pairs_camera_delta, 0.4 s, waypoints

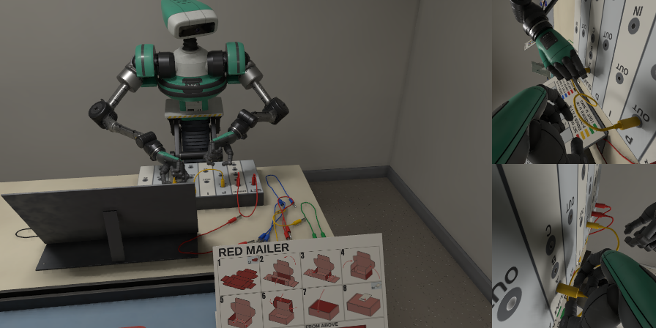R -267 82 1610, 10 90 -43, 99 -5 12, 12, tips 17 28 107, 18 66 108, 6 43 74, -10 40 66, -21 39 59. L -104 11 1593, -3 94 -35, 100 2 -3, 14, tips 17 -26 106, 17 -67 108, 7 -43 74, -10 -41 66, -21 -39 60. Base. Camera 924, 0 -88 -48

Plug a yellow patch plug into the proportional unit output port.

R: position x=-2 y=-11 z=-11 rotation rx=-0.2 ry=+1.2 rz=-1.2 grip=+1 thumb thumb_x=+0 thumb_y=+0 thumb_z=+0 index index_x=+0 index_y=+0 index_z=+0 middle middle_x=+0 middle_y=+0 middle_z=+0 ring ring_x=+0 ring_y=+0 ring_z=+0 little little_x=+0 little_y=+0 little_z=+0 | L: position x=+0 y=+0 z=+0 grip=+1 thumb thumb_x=+0 thumb_y=+1 thumb_z=+0 index index_x=+0 index_y=+0 index_z=+0 middle middle_x=+0 middle_y=+0 middle_z=-1 ring ring_x=+0 ring_y=+0 ring_z=+0 little little_x=+0 little_y=+0 little_z=+1 | base forward=+0 left=+0 turn_left=+0.0
